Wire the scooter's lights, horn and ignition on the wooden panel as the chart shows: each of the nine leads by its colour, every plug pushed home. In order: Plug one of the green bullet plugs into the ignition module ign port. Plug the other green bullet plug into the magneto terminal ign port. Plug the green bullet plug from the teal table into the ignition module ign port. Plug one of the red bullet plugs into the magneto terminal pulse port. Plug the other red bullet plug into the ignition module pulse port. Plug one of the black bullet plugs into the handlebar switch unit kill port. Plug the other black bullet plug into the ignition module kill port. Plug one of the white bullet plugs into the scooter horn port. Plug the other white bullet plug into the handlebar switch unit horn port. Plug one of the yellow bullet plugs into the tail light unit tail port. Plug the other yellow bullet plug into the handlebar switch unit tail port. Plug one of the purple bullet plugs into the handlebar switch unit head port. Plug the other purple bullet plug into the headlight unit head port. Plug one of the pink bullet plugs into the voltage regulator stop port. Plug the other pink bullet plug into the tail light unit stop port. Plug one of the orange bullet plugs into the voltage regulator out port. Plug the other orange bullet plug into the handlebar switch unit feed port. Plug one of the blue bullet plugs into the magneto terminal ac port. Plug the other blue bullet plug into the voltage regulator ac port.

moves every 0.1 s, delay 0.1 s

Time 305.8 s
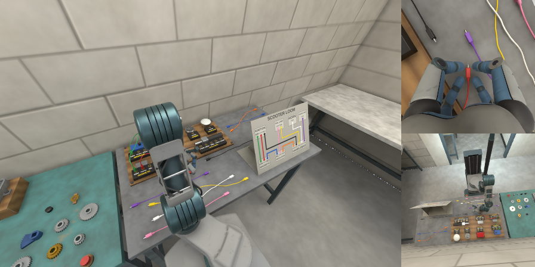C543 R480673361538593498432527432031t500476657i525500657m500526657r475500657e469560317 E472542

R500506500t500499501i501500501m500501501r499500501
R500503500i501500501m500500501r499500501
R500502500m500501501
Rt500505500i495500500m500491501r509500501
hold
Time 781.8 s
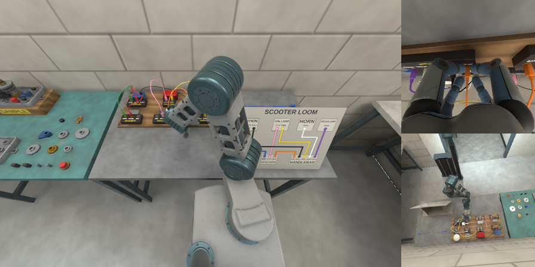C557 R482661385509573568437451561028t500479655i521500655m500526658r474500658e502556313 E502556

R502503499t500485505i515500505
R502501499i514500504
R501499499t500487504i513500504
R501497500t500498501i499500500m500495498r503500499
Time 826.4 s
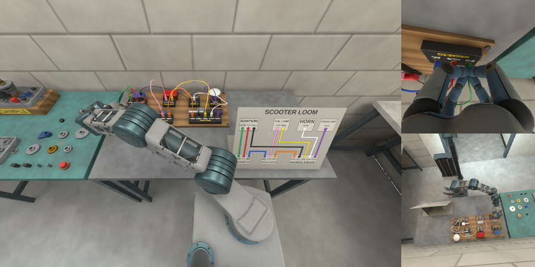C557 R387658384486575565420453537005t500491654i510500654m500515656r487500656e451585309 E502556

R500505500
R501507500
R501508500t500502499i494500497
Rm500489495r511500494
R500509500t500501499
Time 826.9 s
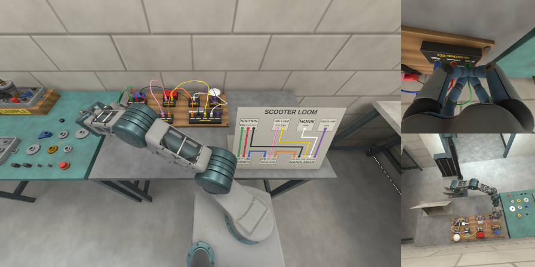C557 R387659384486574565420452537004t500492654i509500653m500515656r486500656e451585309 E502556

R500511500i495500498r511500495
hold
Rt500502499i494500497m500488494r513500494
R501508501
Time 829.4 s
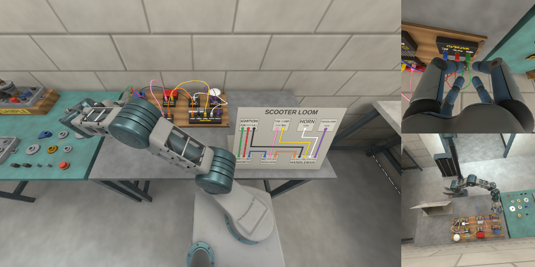C557 R390646375486576564419454537032t500474657i525500658m500526657r474500657e456575303 E502556

R518484495483500497500
R526485490479500496500
R536488486477500496500
R543492483477500496500
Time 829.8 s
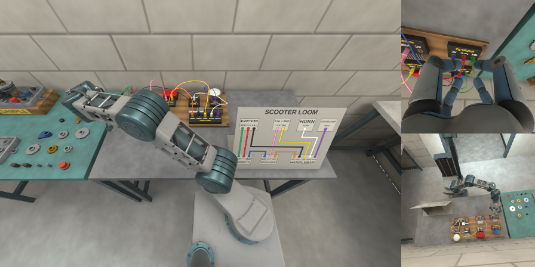C557 R398640371490590543418468547044t500469657i531500658m500531657r469500657e465569308 E502556

R549497481477499495500
R551502479478499494500
R552506479478499494500
R552510479478498495500
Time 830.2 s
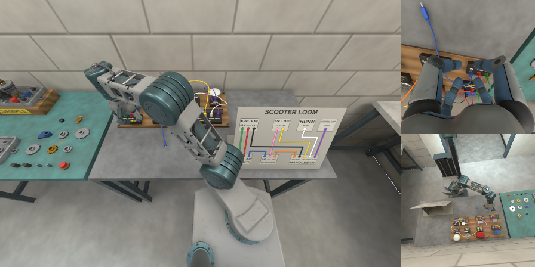C557 R418640361497599514416490553044t500469657i531500658m500532657r468500657e481562314 E502556

R551517480478498495500
R549523481477497494500
R542531484477496494500
R533536487479496494500
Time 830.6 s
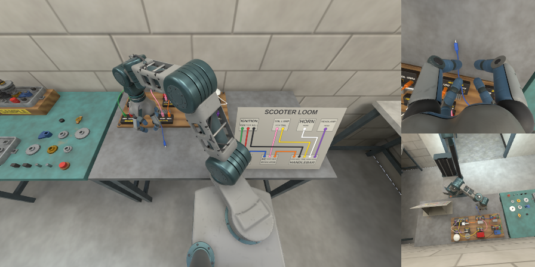C557 R439648353504599484414512550044t500469657i531500658m500532657r468500657e489562323 E502556

R521535491484497496500
R511529495489498497500
R504517498
R501507499
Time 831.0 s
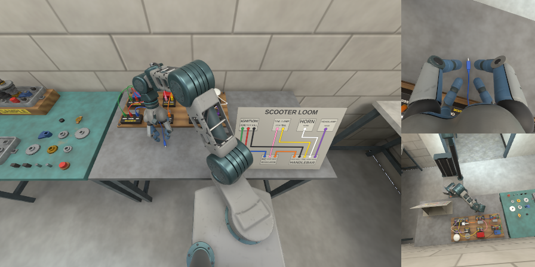C557 R447661349511593465414526543044t500469657i531500658m500532657r468500657e487569331 E502556

hold
hold
R501506497500499500500t500505500i495500500m500496500r504500500
R501511493
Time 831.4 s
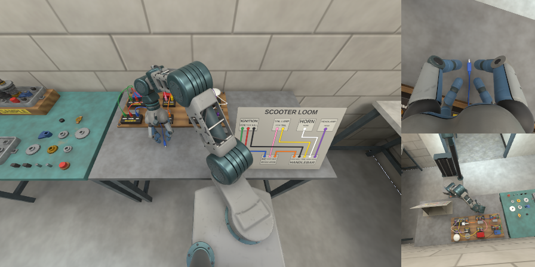C557 R447662349511593464413526543044t500469657i531500658m500532657r468500657e487569331 E502556

R501514490t500505500i495500500m500496500r504500500
R501513491t500501500i498500500m500499500r501500500
R501511494t500503499i495500498m500495499r505500499
R500509498t500501500i499500500m500498500r502500500
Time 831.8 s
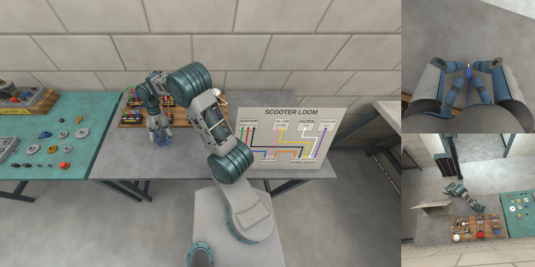C557 R447667345511593464413527542035t500474657i526500658m500528657r472500657e486569330 E502556

R500506500t500503499i496500498m500496499r504500499
R500504500i496500499
R500502500t500499501i501500501m500501501r499500501
Rt500498501
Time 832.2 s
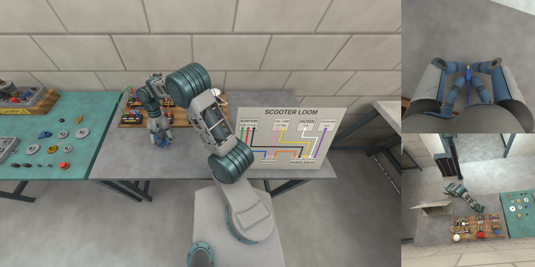C557 R447669345511593465413526542028t500476656i522500656m500523656r477500656e486569331 E502556

Rt500504501i498500501m500498502r502500502
Ri496500500m500492501r508500501
Rt500505500i495500500m500497501r503500501
Rt500506500i495500500
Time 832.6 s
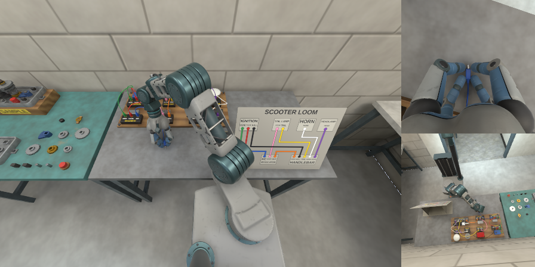C557 R447669345511593465413526542021t500480658i520500657m500519658r480500658e486569331 E502556

Ri495500500m500502500r498500500
Rt500502499i498500499m500496499r504500499
Rt500500498i498500498m500494498r506500498
hold
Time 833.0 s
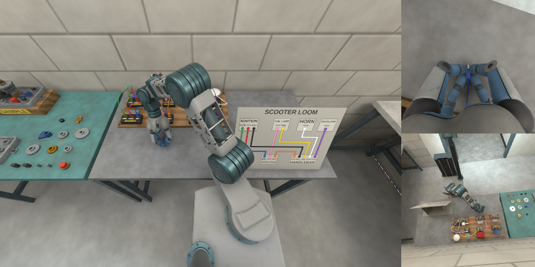C557 R447669345511593465413526542017t500484657i516500657m500519657r481500657e486569331 E502556

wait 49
R500502499
hold
R500503499
hold
R500504499
hold
R500502499
R500498500
R500491501
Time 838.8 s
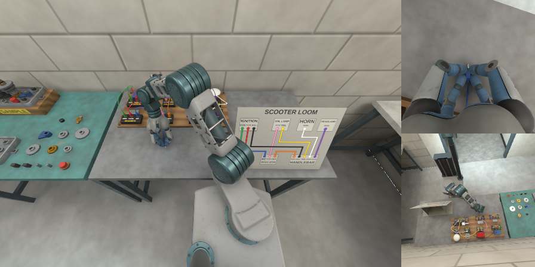C557 R447669345511593465413526542017t500483656i516500655m500519657r481500657e486569330 E502556

R500482502
R499477504
R499478505
R499486504
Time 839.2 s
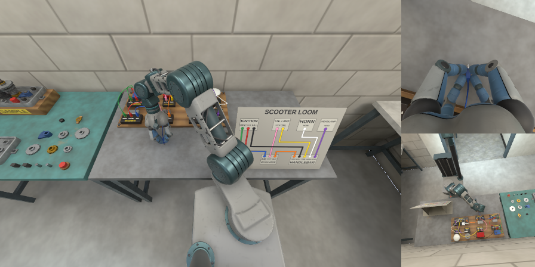C557 R447661346511593465413526542017t500483656i516500655m500519658r481500658e487567329 E502556

hold
hold
hold
hold
hold
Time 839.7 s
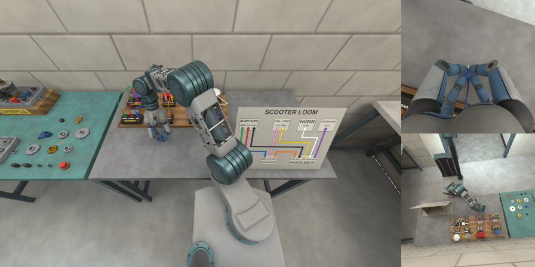C557 R447660347511593465413527542017t500483656i516500655m500519658r481500658e487567329 E502556

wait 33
R499487502505501502500
R496475505511503503500
R493469508516505504500
R490471514520506505500
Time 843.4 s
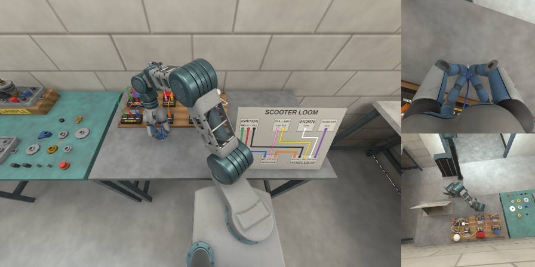C557 R445653349507596474414519547017t500483656i516500655m500519658r481500658e491561323 E502556

R487475519522506505500
R485478522523507505500
R483484526523507504500
R483490529523507503500
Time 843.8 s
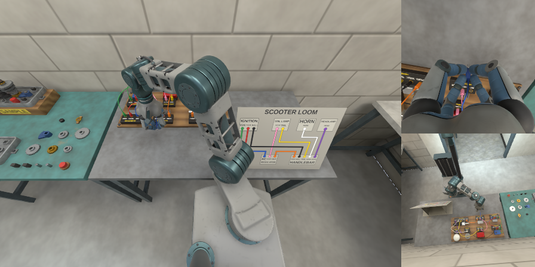C557 R439643358499600504418497558017t500483656i516500655m500519658r481500658e495556313 E502556

R484496530523507502500
R486502531524507501500
R488508531524507501500
R490514530524507501500
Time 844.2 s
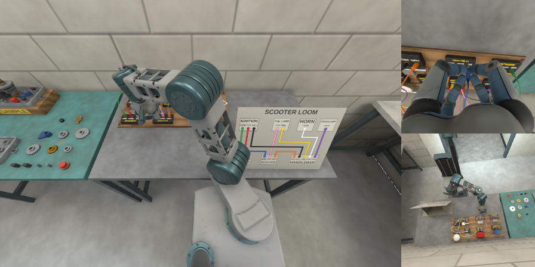C557 R433642371498593536425475561017t500483656i516500655m500519658r481500658e488558309 E502556

R493519528524507500500
R496523524523506499500
R499524517518504499500
R502521512512503500500
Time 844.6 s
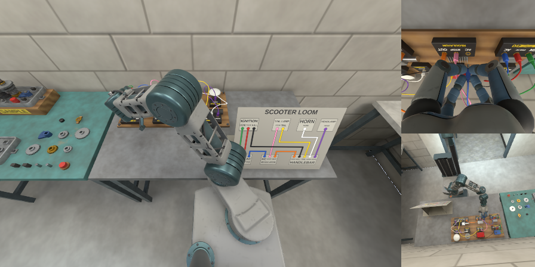C557 R431650383503577563430457557017t500483656i516500655m500519658r481500658e476563309 E502556

R502513506507502500500
hold
hold
hold
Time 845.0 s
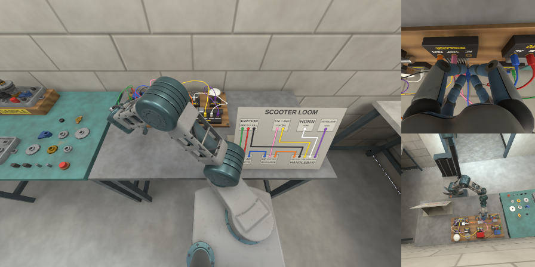C557 R432654386505572569431452555017t500483656i516500655m500519658r481500658e473566309 E502556

hold
hold
hold
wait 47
R500507499
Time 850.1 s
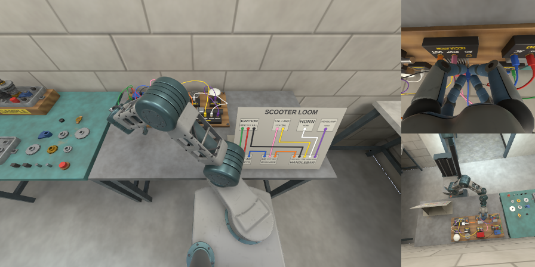C557 R432654386505572569431452555017t500483656i516500655m500519658r481500658e473566309 E502556

R499513498
R499513498
R500509499
R501506501
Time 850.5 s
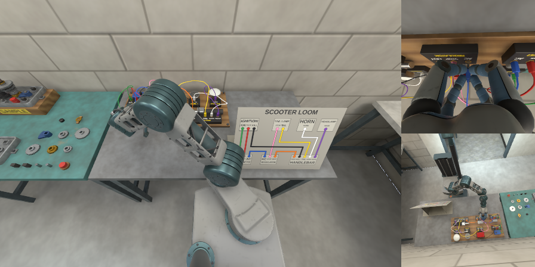C557 R432659385505572569431452555017t500483656i516500655m500519658r481500658e471568310 E502556

R500503504
R500502503
R500502500
R500501496
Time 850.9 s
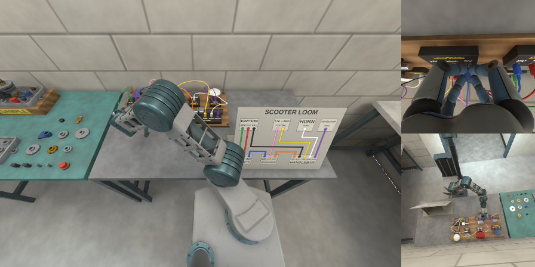C557 R432660386505572569431452555017t500483656i516500655m500519658r481500658e470568310 E502556

R500500494
R500500493
R500501494
R500502494
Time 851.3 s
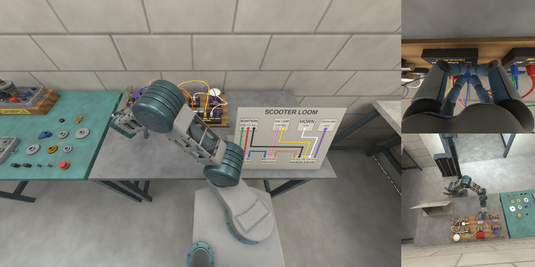C557 R432660383505572570431452554017t500483656i516500655m500519658r481500658e470568309 E502556

R500502495
R500501497
hold
hold
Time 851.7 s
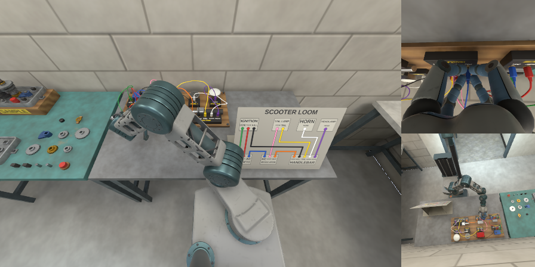C557 R432660382505572570431452554017t500483656i516500655m500519658r481500658e470567308 E502556

hold
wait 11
Rt500502499i497500498m500492496r508500496
R500501500t500510495i486500492m500480489r520500489
Rt500518490i474500483m500468480r531500480
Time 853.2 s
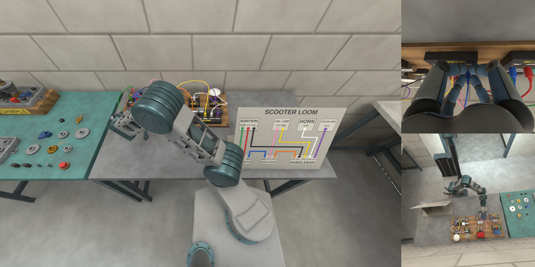C557 R432660382505572570431452554015t500484655i514500655m500519657r481500657e470568308 E502556

Rt500518489i473500481m500464475r536500475
R500503500t500510494i484500489m500471482r528500482
R500504501t500504498i493500496m500480489r520500489
R500505500t500497501i502500501m500488495r511500495
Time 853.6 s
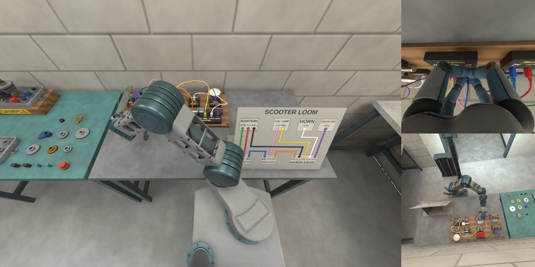C557 R432660382505572570431452554009t500490653i507500651m500517657r483500656e469568308 E502556

R500506500t500492504i510500505m500497499r503500499
R500507500t500493503i509500504
R500507501
Rt500505497i490500494m500482491r518500491
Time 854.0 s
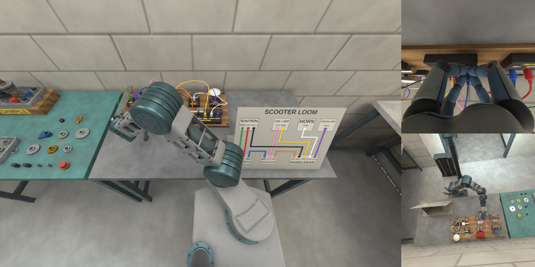C557 R432662382505571570431452554015t500485655i514500655m500519658r481500657e469568309 E502556

Rt500514492i477500485m500469481r530500481
Rt500518489i472500480m500464475r536500475
Ri478500484m500465475
hold
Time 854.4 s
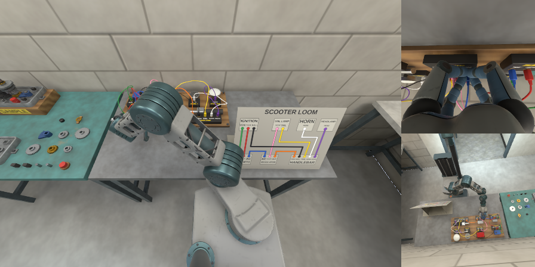C557 R431662382505571570431452554008t500490652i507500651m500517657r483500656e469569309 E502556

hold
Ri479500485
hold
Rt500513492i481500486m500467477r533500477
Rt500507496i489500492m500474484r526500484
Rt500501500i497500498m500482491r518500491
Rt500495502i505500502m500491496r509500496
Rt500492504i511500505m500497499r503500499
Rt500493503i509500504
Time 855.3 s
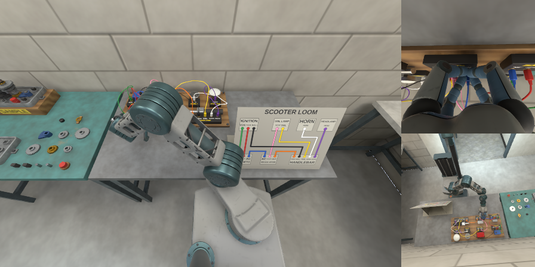C557 R431662382505571570431452554013t500487654i510500652m500518657r482500657e469569309 E502556

Rt500501500i497500498m500486493r515500493
Rt500510494i481500488m500472483r528500483
Rt500517489i473500480m500464474r536500474
R500500500500500500500i477500483r535500475
